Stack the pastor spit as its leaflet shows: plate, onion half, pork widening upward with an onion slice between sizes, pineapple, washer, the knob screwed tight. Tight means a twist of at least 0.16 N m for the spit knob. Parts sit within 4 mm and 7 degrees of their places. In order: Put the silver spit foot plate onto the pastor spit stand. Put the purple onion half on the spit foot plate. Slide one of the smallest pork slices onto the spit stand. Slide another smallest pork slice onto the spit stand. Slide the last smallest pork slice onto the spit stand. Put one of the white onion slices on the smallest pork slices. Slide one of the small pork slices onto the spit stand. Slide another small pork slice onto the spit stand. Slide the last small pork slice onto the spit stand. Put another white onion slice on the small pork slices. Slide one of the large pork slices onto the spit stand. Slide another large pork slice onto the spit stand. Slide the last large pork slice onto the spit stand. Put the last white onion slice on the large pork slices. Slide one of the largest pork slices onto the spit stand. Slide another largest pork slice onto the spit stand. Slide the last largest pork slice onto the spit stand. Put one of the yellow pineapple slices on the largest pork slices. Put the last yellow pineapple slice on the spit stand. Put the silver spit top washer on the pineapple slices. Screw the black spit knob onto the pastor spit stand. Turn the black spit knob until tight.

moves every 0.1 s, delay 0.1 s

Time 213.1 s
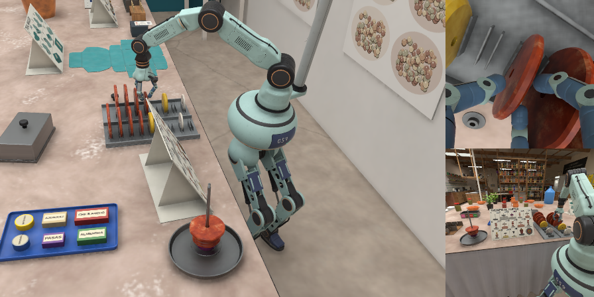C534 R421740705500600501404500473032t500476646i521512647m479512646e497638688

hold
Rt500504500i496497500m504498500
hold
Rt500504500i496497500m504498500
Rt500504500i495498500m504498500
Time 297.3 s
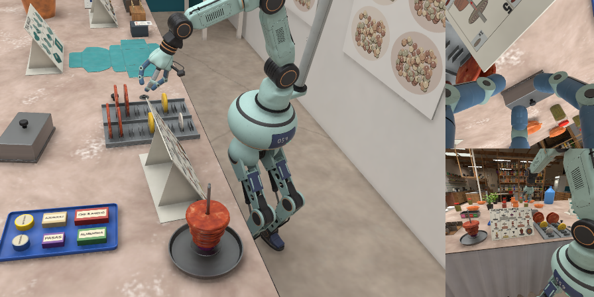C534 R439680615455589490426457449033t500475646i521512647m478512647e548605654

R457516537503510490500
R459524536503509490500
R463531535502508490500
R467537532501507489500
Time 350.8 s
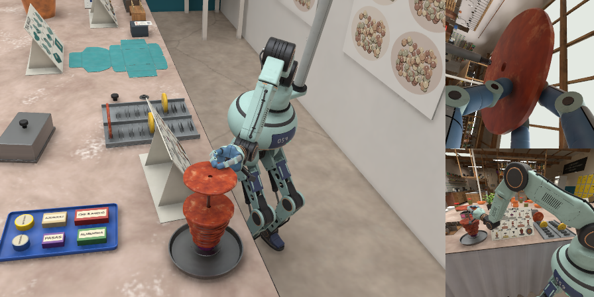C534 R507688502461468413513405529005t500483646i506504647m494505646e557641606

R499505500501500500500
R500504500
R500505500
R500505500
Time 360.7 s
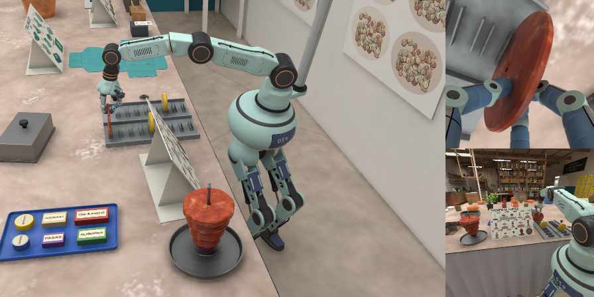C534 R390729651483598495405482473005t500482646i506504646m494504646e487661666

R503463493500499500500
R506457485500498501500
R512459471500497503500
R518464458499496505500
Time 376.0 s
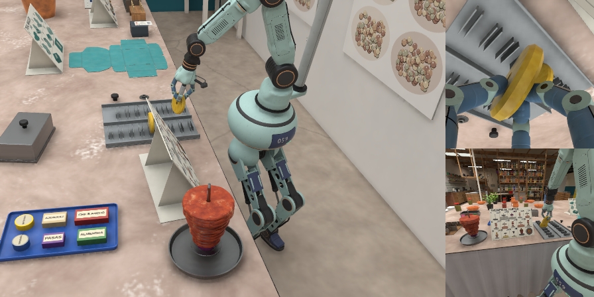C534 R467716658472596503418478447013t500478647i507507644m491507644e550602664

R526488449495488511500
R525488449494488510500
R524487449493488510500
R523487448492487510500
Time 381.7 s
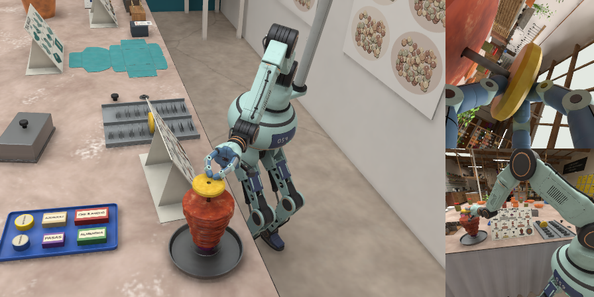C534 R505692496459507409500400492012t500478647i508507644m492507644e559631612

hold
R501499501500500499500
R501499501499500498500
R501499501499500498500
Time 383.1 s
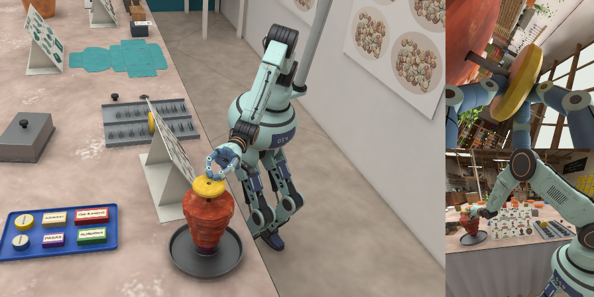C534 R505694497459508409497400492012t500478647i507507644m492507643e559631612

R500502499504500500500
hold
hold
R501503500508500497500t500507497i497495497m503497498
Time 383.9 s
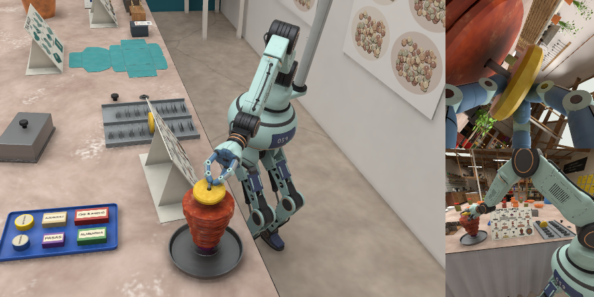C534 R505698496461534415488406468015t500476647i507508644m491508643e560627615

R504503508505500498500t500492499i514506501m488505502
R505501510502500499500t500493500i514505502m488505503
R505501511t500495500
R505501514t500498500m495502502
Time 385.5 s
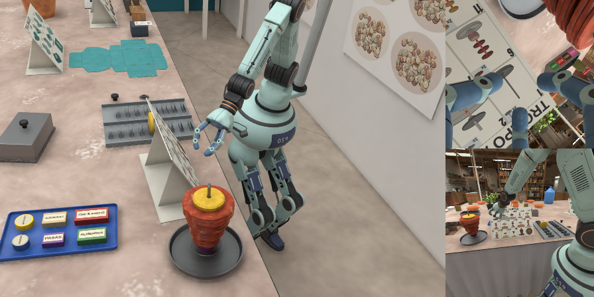C534 R496704549455568442468427440040t500472646i524514647m476514647e565607640

R476505558512508495500
R478504557512508495500
R479504557512507495500
R480503557511507495500
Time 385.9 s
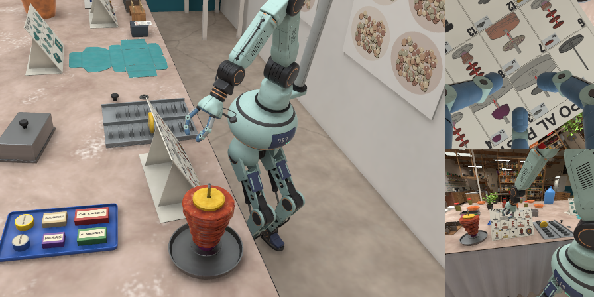C534 R486706578455581462454443432040t500472646i524514647m476514647e565603650

R479501557511507494500
R480501556511507494500
R479501557511508494500
R479501557511508493500
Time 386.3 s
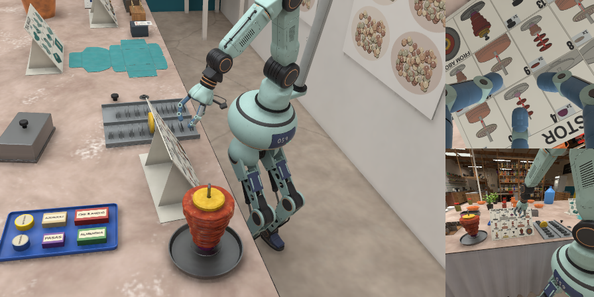C534 R479707600459588477444456430040t500472646i524514647m476514647e563602654

R479501555510507493500
R477502556510507492500
R475504555509508491500
R472507553508508490500
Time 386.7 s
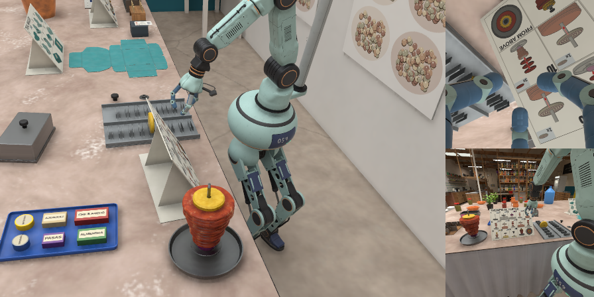C534 R470708628470595495431475432040t500472646i524514647m476514647e555602658

R469511551507509489500
R466518546505510488500
R462524540504511488500
R458530533502513488500
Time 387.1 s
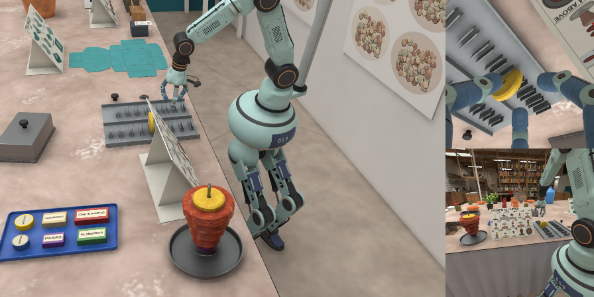C534 R459713648485599505421491439040t500472646i524514647m476514647e541606659

R457534526500516490500
R460534519498517492500
R467529513497516495500
R475521509498513497500
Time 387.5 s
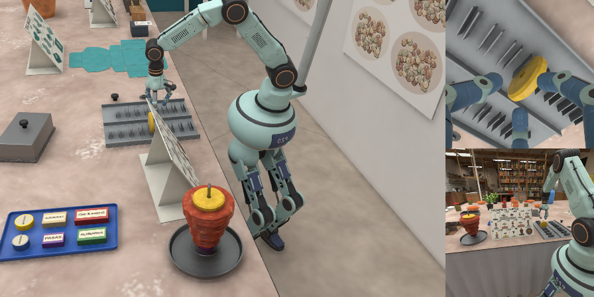C534 R441727660503600506409505459040t500472646i524514647m476514647e515621663

R482514507498510499500
R490507503499505500500
hold
R500500500
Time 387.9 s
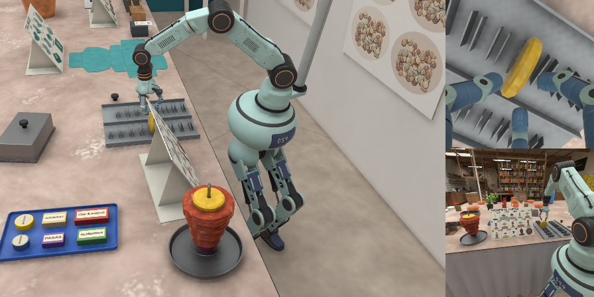C534 R433734663507600502404508473040t500472646i524514647m476514647e505630665

hold
R500502500
R500511499
R500520499
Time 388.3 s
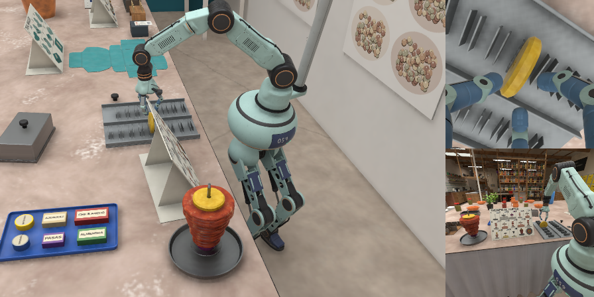C534 R433734663507600502404507473040t500472646i524514647m476514647e505631665

R499523499
R499519499
R500511500
hold
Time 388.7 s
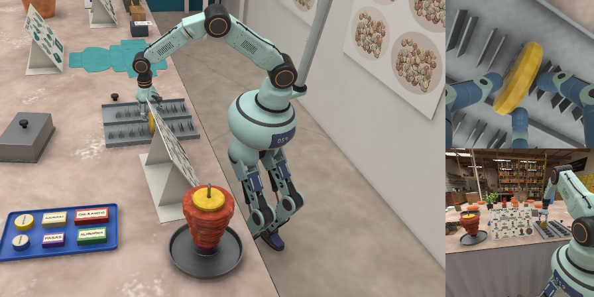C534 R433743663507600502404507473040t500472646i524514647m476514647e502634665

R500500500
hold
Rt500505500i496497500m504497500
hold
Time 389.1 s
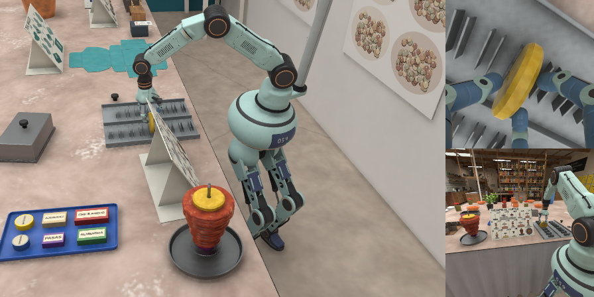C534 R433744663507600502404507473039t500472646i524514647m476514647e502634665

Rt500505500i495497500m504497500
Rt500505500i495497500m504497500
Rt500505500i495497500m504498500
Rt500499500i495497500m505498500
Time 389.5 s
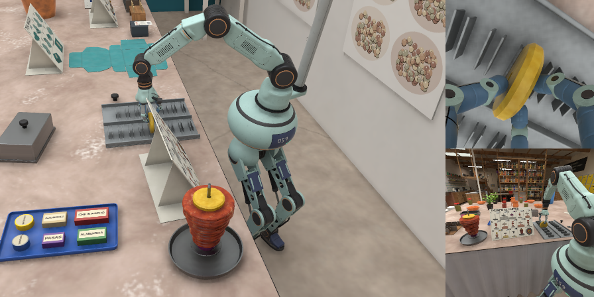C534 R433744663507600502404507473027t500479647i519511647m481511647e502634665

Rt500499500i495497500m500500499
Ri494496499
Ri494496499m498501500
Rt500503499i497498498m501499500
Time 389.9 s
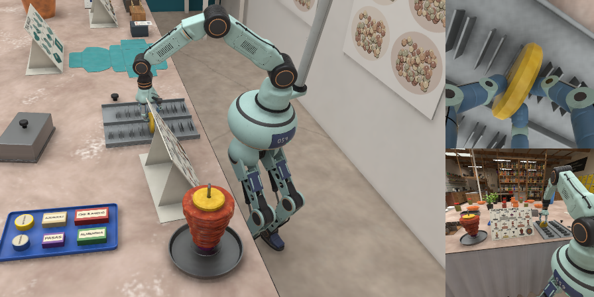C534 R433744663507600502404507473024t500477647i514509647m482510646e502634665

Rt500507498i495496497m506496498
Rt500510496i492494495m510494496
R500498500t500510495i491492494m510494495
R500489500t500510495i491491494m507495496
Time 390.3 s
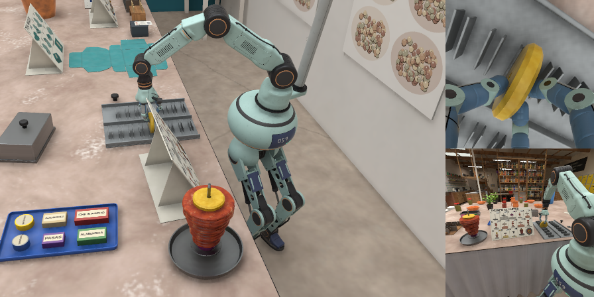C534 R433744663507600502404507473018t500479647i511508646m487509645e502634665

R501477500t500509497i491492495m506495497
R502464500t500509497
R504453499499501501500i492493495
R512448496499501503500
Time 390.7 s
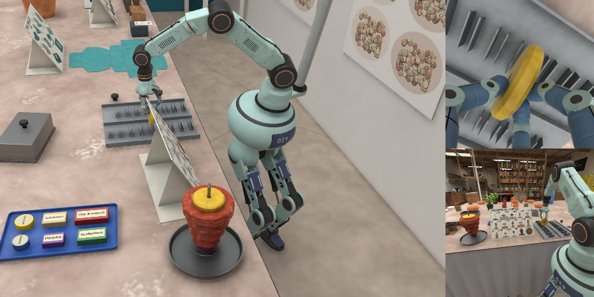C534 R434729663506600502404506473014t500479647i507508645m490508644e508627666

R522446493499501505500t500510496i495493496
R532451486498500508500
R539459480497499510500
R542464473498497513500i496492497m503495498
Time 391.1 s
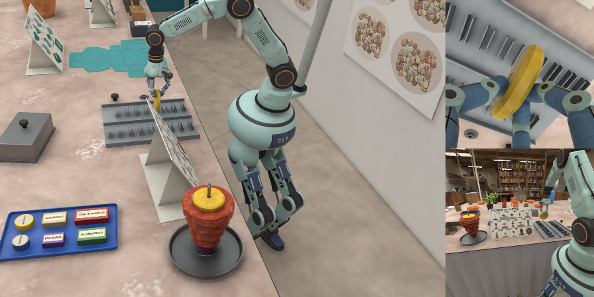C534 R444710658496600499404495473013t500479647i507508645m491508644e523614665

R541470467498495514500
R539475460497492515500
R537479455497490515500
R534483453496489515500i497491496
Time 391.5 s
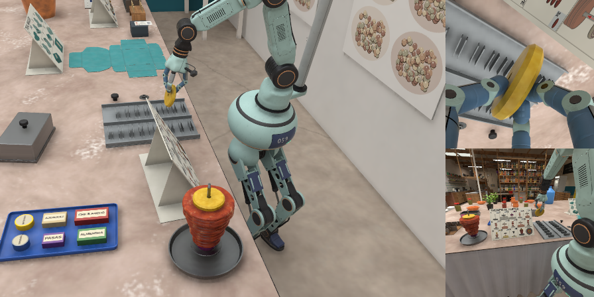C534 R461697642473596494410473465013t500479647i507508645m491508644e551601663

R532487451495487515500
R529489450494487513500
R528490449493487512500
R527491448493486512500
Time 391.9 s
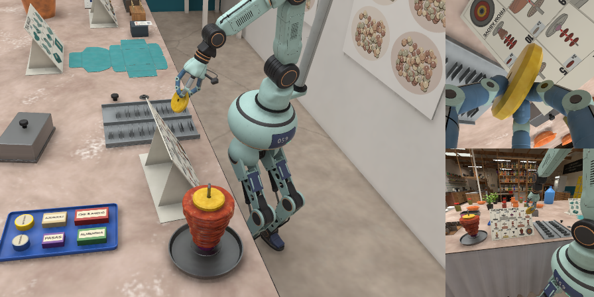C534 R474691619455587481426452452013t500479647i508507645m491507644e571598664

R526491447492486511500m501495498
R525492446492486510500
R523493446491487509500
R523493444490487509500
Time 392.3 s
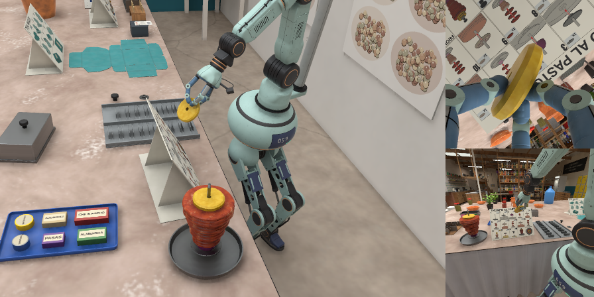C534 R485687595446576462447435445013t500479647i508507645m491507644e578598666

R522494445490488508500t500511495i498491497
R522494443490489507500
R521494441489489507500
R520495439489490507500
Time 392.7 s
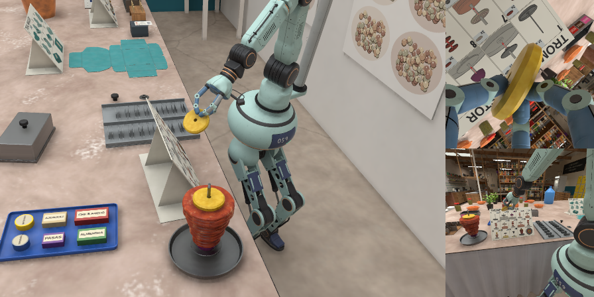C534 R493684571446562443465422448013t500478647i508507645m491507644e577599662

R519497439488490506500t500510496i493494496m504496498
R516498439487491506500
R513499439487492506500
R509501439487492506500
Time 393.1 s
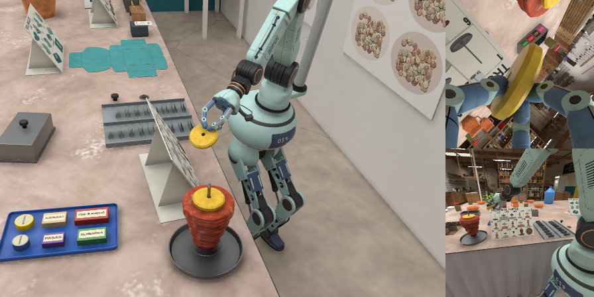C534 R501682541450543425481410461013t500478647i506507645m491507644e571604647

R507503440486493506500
R505506440486494505500i496493496
R504507441486494505500
R503508446486494505500
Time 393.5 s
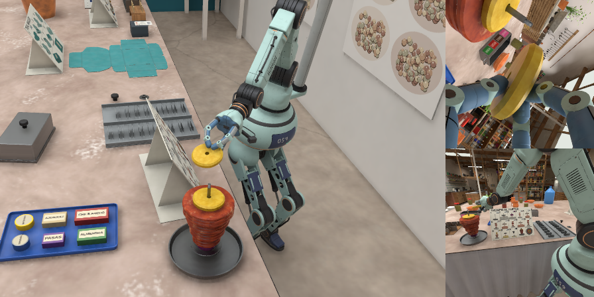C534 R504683514454523414491403478013t500478647i506507645m491507644e565615628

R503508454488495504500
R503507465491496502500
R502506477493498501500
R500504488496499501500i497492496
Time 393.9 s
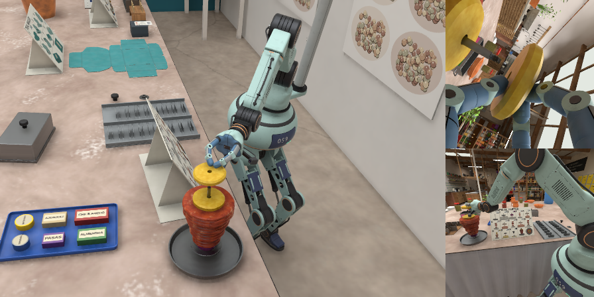C534 R505685499459510410496401491013t500479647i506507645m491507644e561624618

hold
hold
hold
R500500500
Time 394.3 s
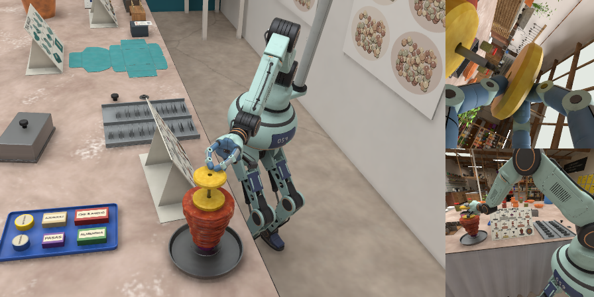C534 R505686497459508409497400493013t500478647i507507644m491507644e561627616

hold
R500501500
R500503500500500501500
R500505500499500502500
R500506500i497492497m503495497
R499506500500500501500
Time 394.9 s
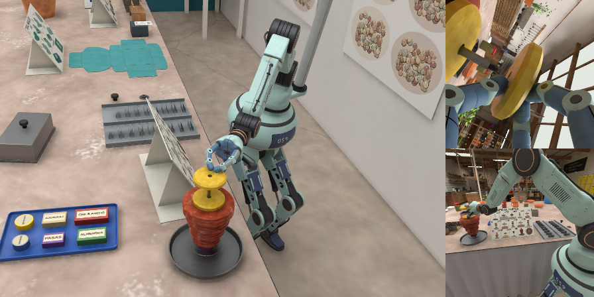C534 R505687497459507409498400493013t500478647i507507644m491507644e560628615

R499505500
R500505500
R500506500
R500506500
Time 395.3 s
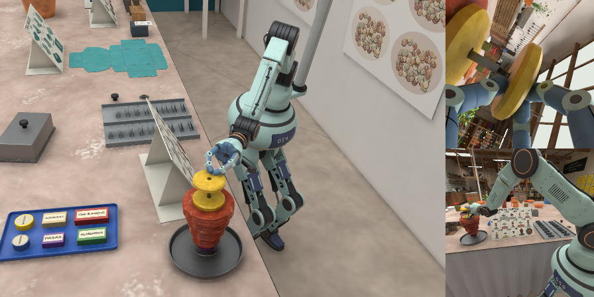C534 R505690497459507409499400493012t500478647i507507645m492507643e560630613

R500505500i494494496m503496498
R500505500
R500506500
R500505500
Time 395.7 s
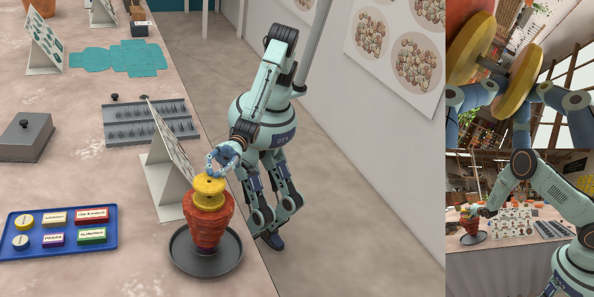C534 R505692497459507409499400493012t500478647i507507644m492507644e559630613

R500503500
hold
hold
hold
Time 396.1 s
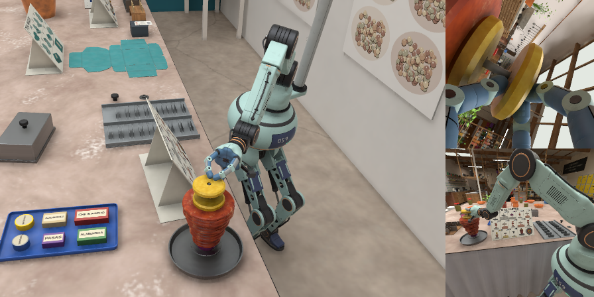C534 R505694497459507409499400493012t500479647i507507644m491507644e559631612

R500500501502500500500
R500501501504500499500
R500501500504500499500
R501501500504500499500
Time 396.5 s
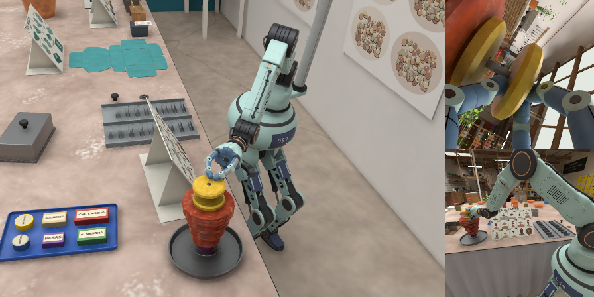C534 R505694497459511409498401489012t500479647i507507644m491507644e560630613

hold
R500500500i496493496
hold
hold
R500500499507500497500t500508497i497494497m503497498
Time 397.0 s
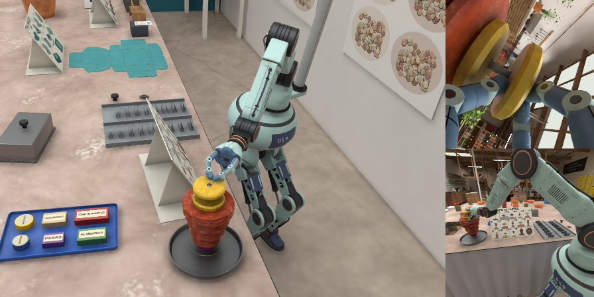C534 R505694497459513410497401487012t500479647i507507644m491507644e560630613

R500500499514500494500t500503499i499498499m501499499
R500499500517501493500t500499500i501501500m499500500
R500500502516501493500t500497500i503502500m497501500
R502499505511500495500t500496499i504502500m495502500
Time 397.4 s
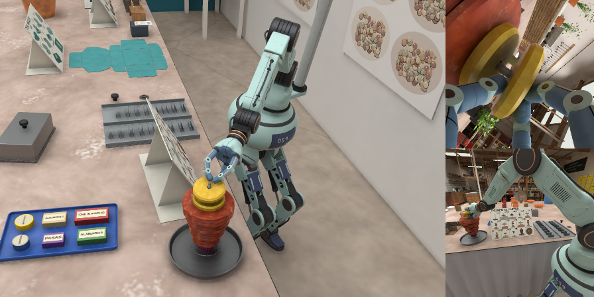C534 R505695497460534415489406468015t500476647i508508644m491508644e560627616

R504499508506500497500t500492499i514506501m488506502
R505502510t500492499i514505502m488505502
R505503511t500494499m491504502
R506502513t500498500m495502501
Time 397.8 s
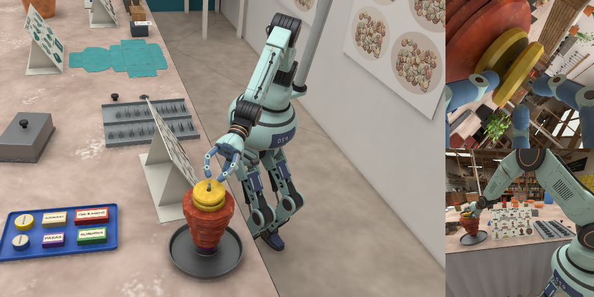C534 R507696501462542418485409460038t500467646i520513646m480513645e562624619

R507500516t500502500m497501501
R508500520t500505501i502500501
R509499522t500505500
R509495520i501500500
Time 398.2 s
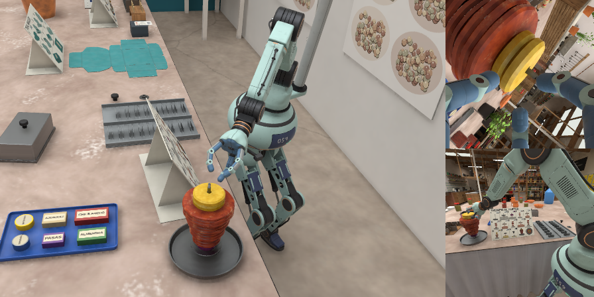C534 R511696510462542418485409461041t500470647i524514647m476514646e565618624

R507492516
R504494509t500501500
hold
hold
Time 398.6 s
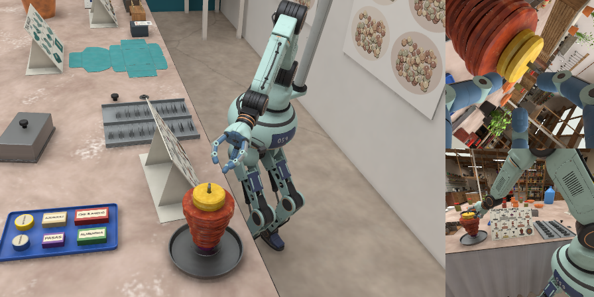C534 R513694514462542418485409461040t500472646i524514647m476514646e567615628

hold
hold
Rt500492503i507504503m493504503
Rt500478505i522513505m478512505
Rt500461503i534519502m466519502
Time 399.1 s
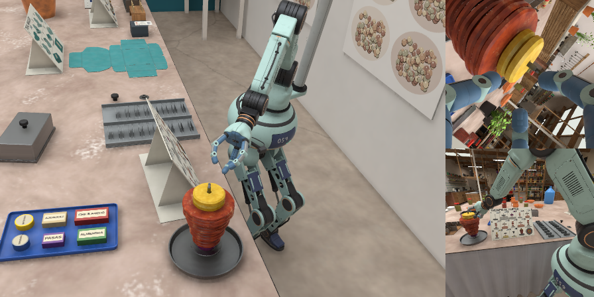C534 R513694514462542418485409460049t500467648i528516648m472516648e567615628

Rt500459498i538522497m464521498
Rt500469495i527516495m472516495
hold
Rt500493498
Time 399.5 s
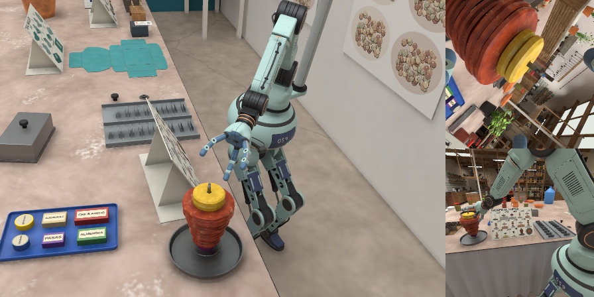C534 R513694514462542418485409460140t500422648i568539648m433539648e567615628

hold
Rt500499500
R499500502501500501500t500506500i495497500m505497500
R496502514505500503500t500513500i490494500m511494500
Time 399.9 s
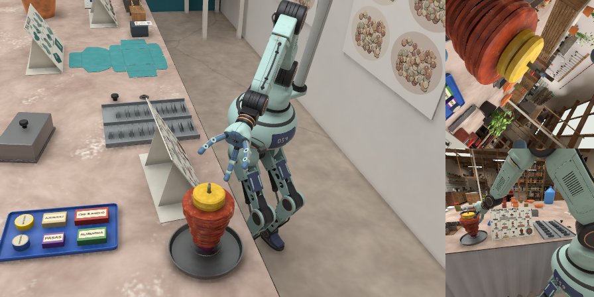C534 R513694514462542418485409460142t500418647i570541647m429541647e567615628

R492504528509499505500t500512500i490494500m510494500
R487506541513498508500t500509500i491494500m509495500
R483507550517498510500t500506500i491494500m510495500
R480506554518498510500t500505500i490494500m510494500
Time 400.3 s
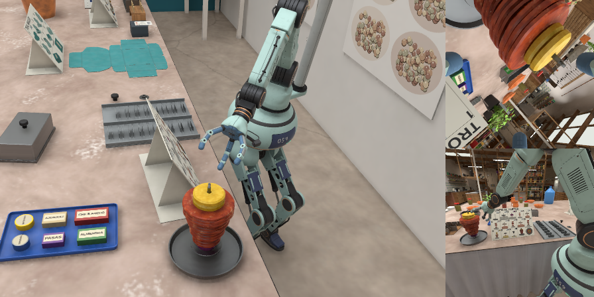C534 R508696528459551425494416446118t500432647i558533647m442533647e567611634

R478505556518498509500t500505500i490495500m510494500
R477505558519498509500t500507500i490495500m510494500
R478505558519498508500t500508500i490495500m510494500
R478505557519498506500t500508499i490494498m510494498
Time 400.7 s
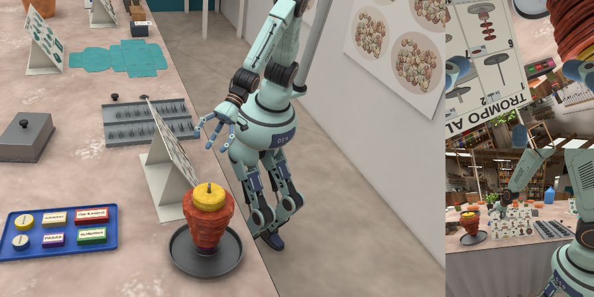C534 R500699553454564439507434425094t500440647i545526647m455526647e569605645

R477505559519498505500t500508500i490494494m510494494
R478505559519497504500t500509500i490494490m510494490
R479505558518497503500t500509500i489494488m511494488
R479506558517498502500t500511494i490494491m510495491
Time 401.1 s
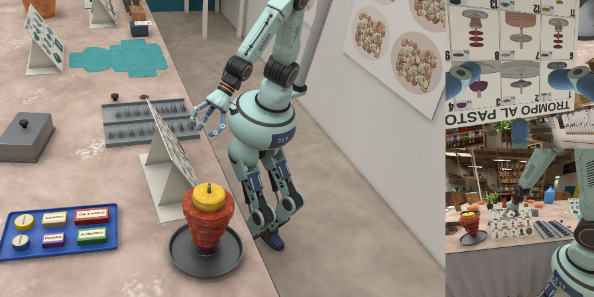C534 R492701579451575456515457411066t500451647i532518639m468518639e571601654

R480507558516498501500t500512490i491494496m509495496
R480509558516498499500t500512488i493496499m507496499
R480509557516498498500t500512492
R480510556516498497500t500509496
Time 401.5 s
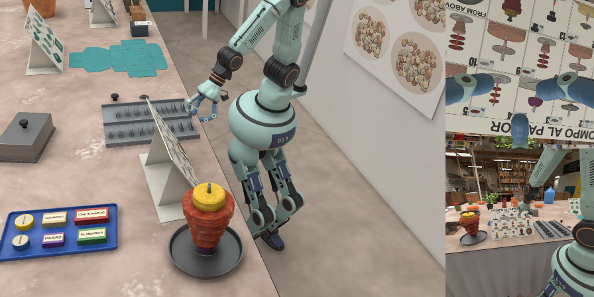C534 R483705608454585474519482404037t500468634i521512633m479512633e571599660

R480511555515498495500t500507498
R478512556515498493500t500505499
R477512554514498493500t500499501m501499500
R475513554512498492500t500502500
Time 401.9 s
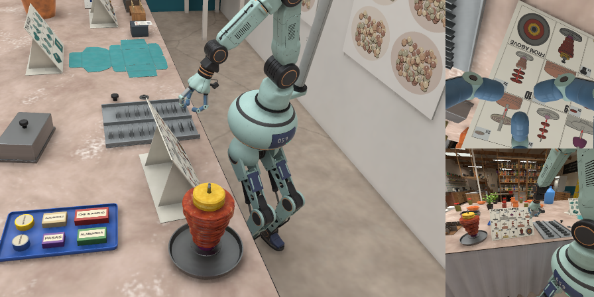C534 R476710629462592489522498403031t500475633i520512633m480512633e566599661

R475514553510498490500
R473515552509498490500t500503499
R472515552507497490500
R471515551505497490500m499500500
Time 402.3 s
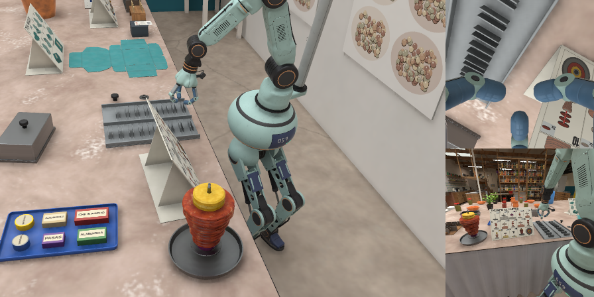C534 R466716653476597500527507404029t500477633i520512633m481511633e551602662

R469517551504497490500
R470517549502496491500
R470517549501495492500
R470518550500495492500
